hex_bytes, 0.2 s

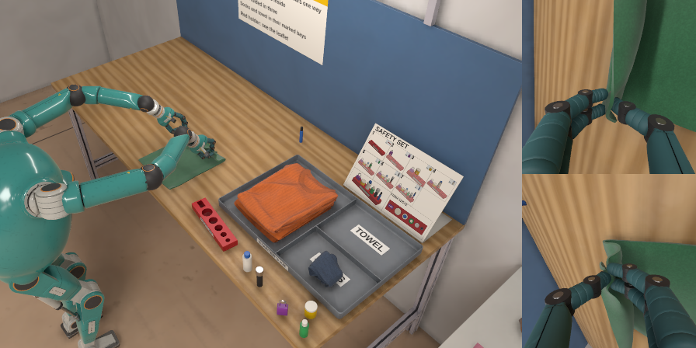R -234 1411 1686, 39 78 49, -67 61 -42, 0, tips 0 -6 143, 12 5 144, -12 8 145. L -380 1402 1849, 56 78 29, -54 61 -58, 0, tips 0 7 143, 12 -9 145, -12 -10 146. Base. Camera 1488, -1 68 74, 100 1 0

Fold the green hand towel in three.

80988680D7B38217F8FFF8008008008008008008008008007E78A18117A37E87FEFFF800800800800800800800800800800800800
